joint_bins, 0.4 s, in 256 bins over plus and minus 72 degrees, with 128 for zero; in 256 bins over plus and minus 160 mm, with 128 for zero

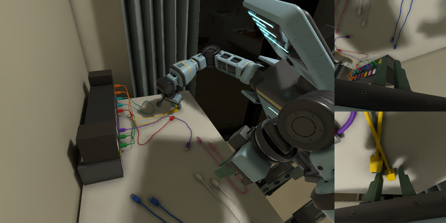R joints 140 77 -125 99 83 -101 165, 379 -556 796, -40 -31 -86, 60 -80 1, 32. L joints 132 48 -62 112 -77 90 -165, 488 159 1092, 30 -41 -86, 80 60 -1, 14. Torso joints 325. Base. Camera 667 404 1433, -19 -81 -56, -97 25 -2

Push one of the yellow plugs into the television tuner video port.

127 127 128 127 128 129 128 20 128 128 128 128 128 128 128 33 128 128 128 128
